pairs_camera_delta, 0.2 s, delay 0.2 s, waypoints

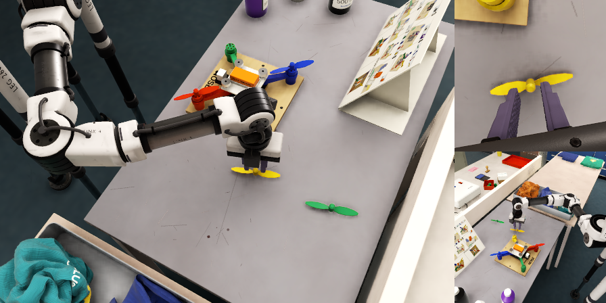R 64 32 960, 7 48 87, 98 13 -15, 27. Base. Camera 896, -7 -49 -87

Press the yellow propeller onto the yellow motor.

position x=+1 y=+9 z=+16 rotation rx=+0.0 ry=+0.1 rz=-0.1 | base forward=+0 left=+0 turn_left=+0.0
